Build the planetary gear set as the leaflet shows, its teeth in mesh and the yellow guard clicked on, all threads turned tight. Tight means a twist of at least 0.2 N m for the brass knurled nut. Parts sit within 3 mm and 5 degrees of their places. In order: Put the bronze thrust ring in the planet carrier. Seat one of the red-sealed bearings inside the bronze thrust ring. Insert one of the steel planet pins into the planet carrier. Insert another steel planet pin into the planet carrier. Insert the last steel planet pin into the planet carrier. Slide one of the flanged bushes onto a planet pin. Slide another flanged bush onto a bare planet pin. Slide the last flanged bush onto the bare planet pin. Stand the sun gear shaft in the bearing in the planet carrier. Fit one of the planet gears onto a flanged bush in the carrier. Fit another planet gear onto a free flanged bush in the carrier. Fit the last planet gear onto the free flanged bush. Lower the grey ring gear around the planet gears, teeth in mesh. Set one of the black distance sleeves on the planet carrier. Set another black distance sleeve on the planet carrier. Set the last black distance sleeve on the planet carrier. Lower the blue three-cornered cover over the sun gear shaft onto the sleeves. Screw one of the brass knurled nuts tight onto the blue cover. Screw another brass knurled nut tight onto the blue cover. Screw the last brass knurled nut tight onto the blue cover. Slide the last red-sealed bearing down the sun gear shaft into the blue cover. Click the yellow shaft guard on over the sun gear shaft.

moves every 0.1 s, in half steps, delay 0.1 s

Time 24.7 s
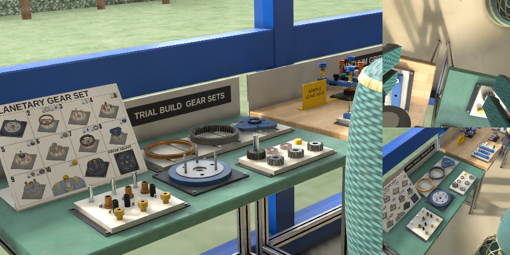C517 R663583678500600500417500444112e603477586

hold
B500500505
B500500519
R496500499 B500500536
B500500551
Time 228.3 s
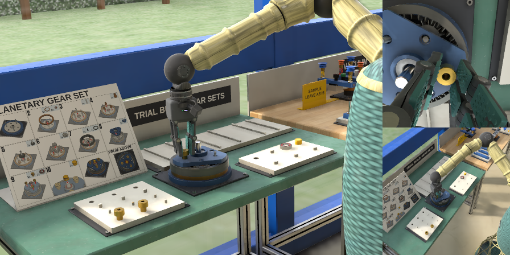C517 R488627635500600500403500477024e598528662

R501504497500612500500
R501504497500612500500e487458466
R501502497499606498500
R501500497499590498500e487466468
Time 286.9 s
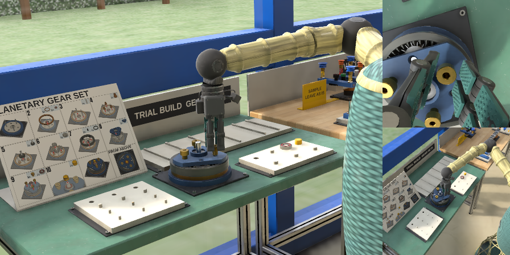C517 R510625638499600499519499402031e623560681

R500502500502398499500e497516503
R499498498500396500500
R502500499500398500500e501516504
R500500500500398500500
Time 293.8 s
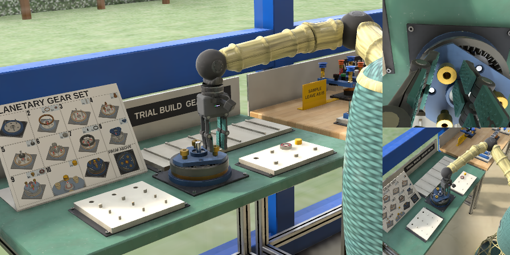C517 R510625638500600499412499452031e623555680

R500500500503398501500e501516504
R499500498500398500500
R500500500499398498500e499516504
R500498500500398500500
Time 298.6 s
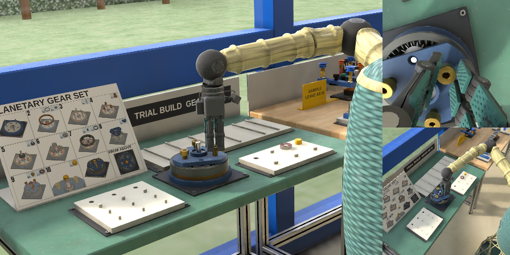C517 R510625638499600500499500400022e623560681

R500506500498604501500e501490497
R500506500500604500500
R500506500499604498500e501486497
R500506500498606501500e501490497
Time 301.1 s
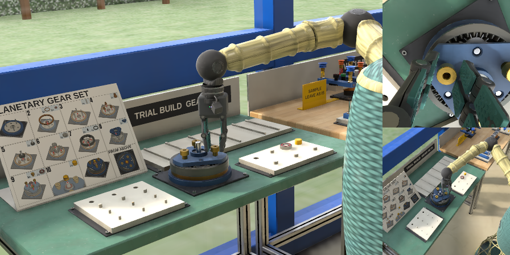C517 R510626638499600500400499508031e623554679

R500500500500396500500e499518504
R499498498500396500500
R499500498500396500500e499518504
R499500498500398500500
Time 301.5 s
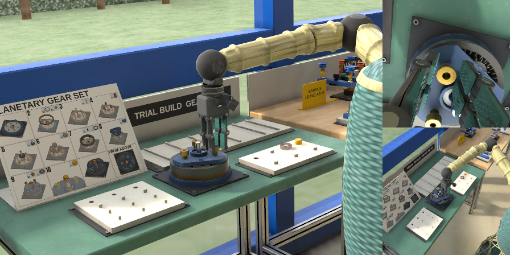C517 R511626638500600499423499436031e623557680

R500500500502398499500e499516504
R500498500502396499500
R499500498500396500500e501516504
R499500498500396500500
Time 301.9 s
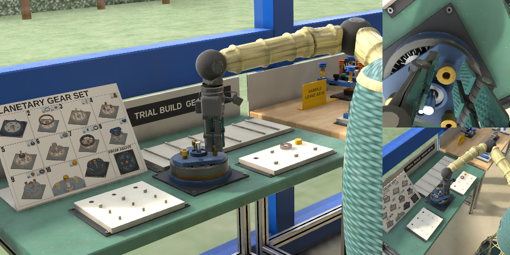C517 R510625638500600500489500401031e623560681

R500500500500398500500e501516504
R500498500500398500500
R500502500500396500500e501516504
R499500498501396502500
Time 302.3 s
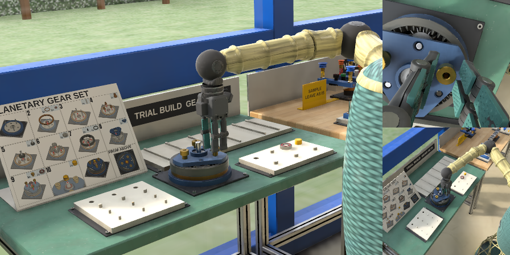C517 R511625638500600499562500421031e623563681

R499500498501398502500e499516503
R499498498500398500500
R499500498502396499500e499514503
R499500498502396499500
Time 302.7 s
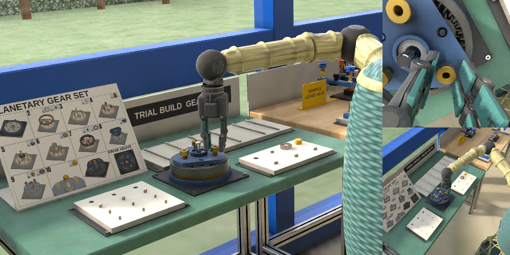C517 R510625638499600499599500487031e623566682

R502500499500396500500e501512502
R500498500500398500500
R500500500500398500500e499514503
R499500498500398500500
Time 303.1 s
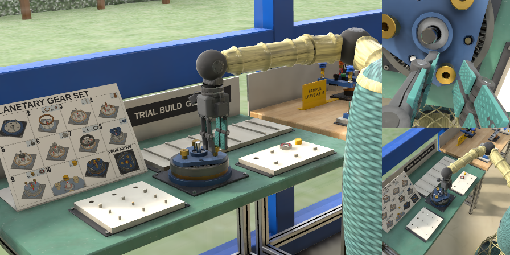C517 R511625638500600500580501560031e623568682

R499502498500398500500e496514501
R499500498500408500500
R500500500500424500500e501512502
R500498500500452500500
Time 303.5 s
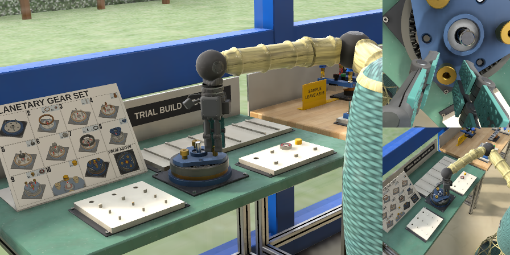C517 R511626638500600499518501598031e622570683

hold
hold
R499500498500500500482
hold
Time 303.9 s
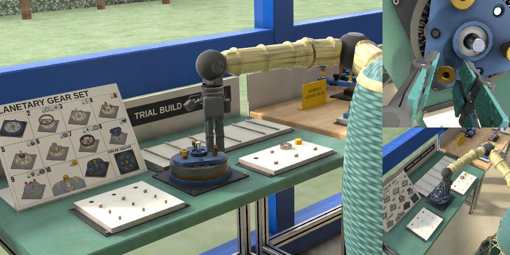C517 R511625638500600499497501600031e622571683

hold
hold
hold
R499502498500512500500
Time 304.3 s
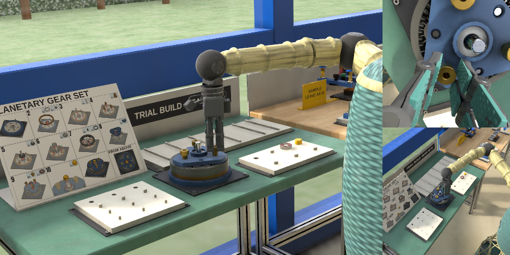C517 R511626638500600499497501600023e622571683

R499504498500528500500
R499506498500554500500e500500500
R499506498500582500500
R500506500500598500500e499492498
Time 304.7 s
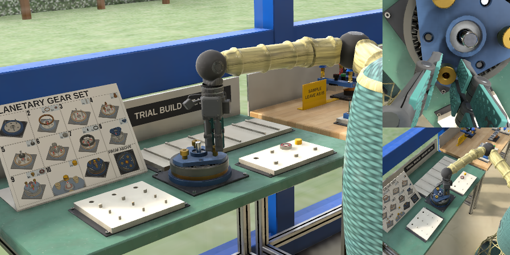C517 R510626638500600499527501596023e622570683

R500506500500602500500
R500506500500606500500e502494499
R500506500500604500500
R500506500500604500500e502494499
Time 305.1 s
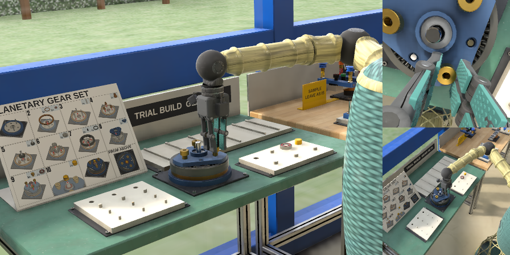C517 R510626638499600500586501551023e623568682

R500506500500604500500
R500506500500606500500e502494499
R500506500500604500500
R500504500498604501500e502496499
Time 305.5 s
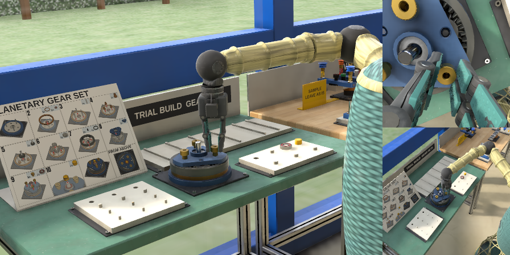C517 R510626638499600500597500477023e623566682

R500504500498604501500
R500504500500602500500e499490498
R500504500499604498500
R500504500499606498500e499490498
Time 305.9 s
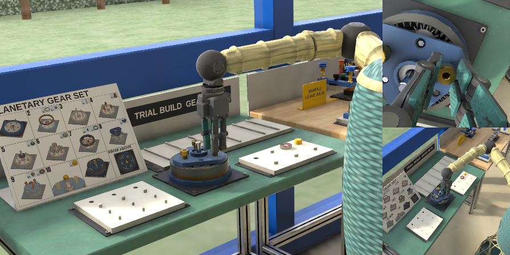C517 R510626638499600500554500416023e623563682

R500504500500604500500
R500504500500604500500e501488497
R500504500500604500500e499492498
R500504500500604500500
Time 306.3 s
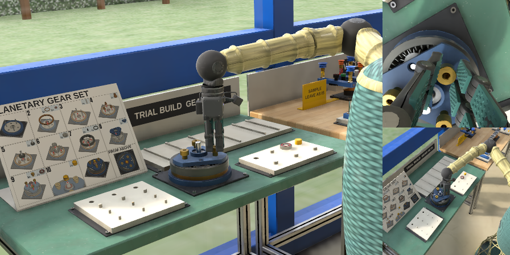C517 R510626638499600500478500402023e623560681

R500504500500602500500e499488496
R500504500498604501500
R500504500498604501500e501490497
R500504500500602500500
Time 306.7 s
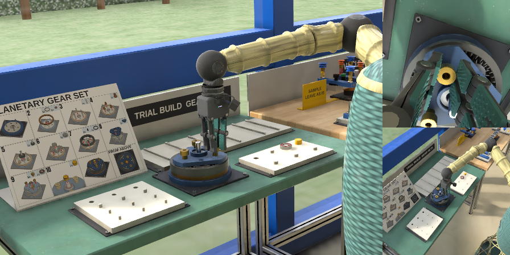C517 R510626638499600500417499445023e623557680

R500504500500604500500e499488496
R500504500498604501500
R500504500498604501500e501490497
R500504500500604500500
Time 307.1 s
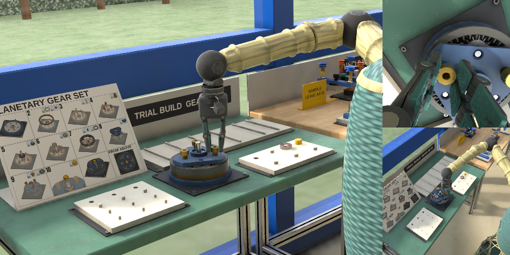C517 R510626638499600500402499519023e623554679

R500504500499596498500e499486496
R500504500500582500500
R500502500500558500500
R500502500500528500500
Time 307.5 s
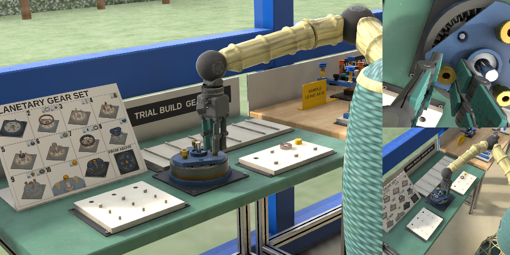C517 R510626638499600500434500575023e623551678

Re501506502
hold
hold
R500500500500484500510
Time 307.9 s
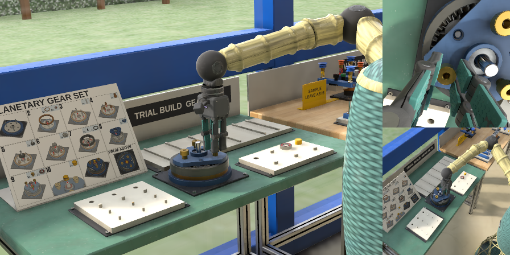C517 R510626638499600500440500580023e623550678

R500498500500464500508
R500498500500434500500e501512504
R499498498500410500500e500520506
R499500498500400500500
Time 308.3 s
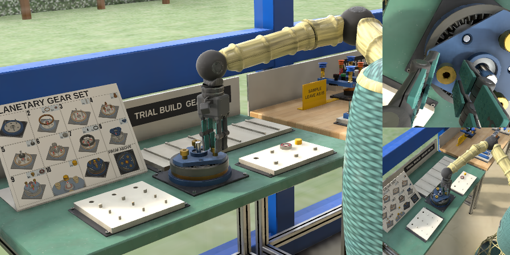C517 R511626638499600500415500553031e623551678

R499500498500398500500e497520505
R499498498500398500500
R500502500500396500500e499518504
R500500500502396499500
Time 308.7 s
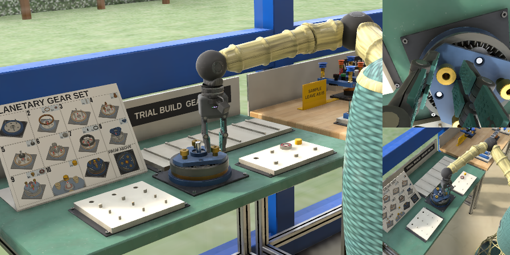C517 R510626638499600499402499479031e623555680

R500500500502398499500e499516504
R499498498500398500500
R500500500500396500500e504516505
R500500500500396500500e499520504
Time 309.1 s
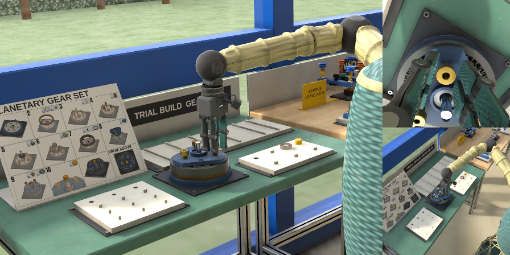C517 R510626638500600500444499417031e623558680

R499500498500398500500
R499500498500398500500e499512503
R499498498501396502500
R500500500501398502500e503512503
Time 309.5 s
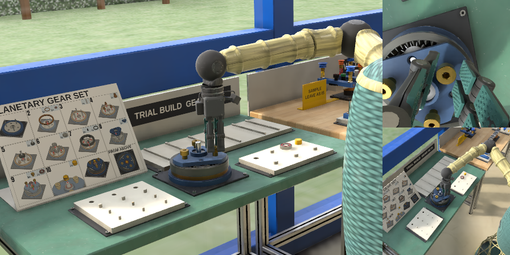C517 R510626638500600499518499402031e623561681

R500502500502396499500e497518503
R499502498502396499500
R499498498500398500500e499514503
R501498497500398500500
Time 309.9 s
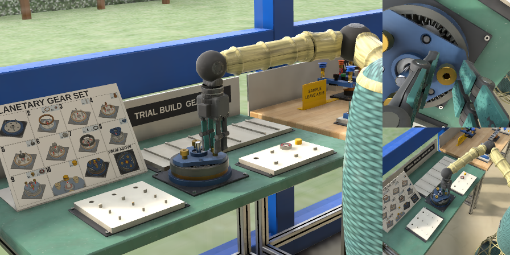C517 R510626638499600500582500442031e623564682

R500500500500396500500e501510502
R498500501500398500500e499514503
R499500498500398500500
R499500498500396500500e496512501
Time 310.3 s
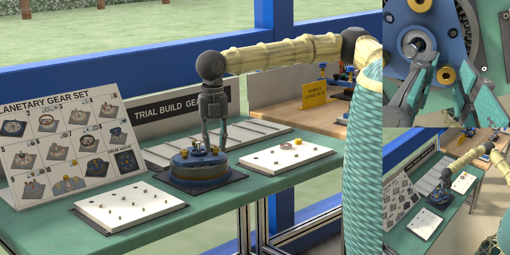C517 R510626638500600499599500515031e623567682

R499500498501396502500
R500500500501398502500e498512501
R502498499502396499500
R499500498502398499500e496512501
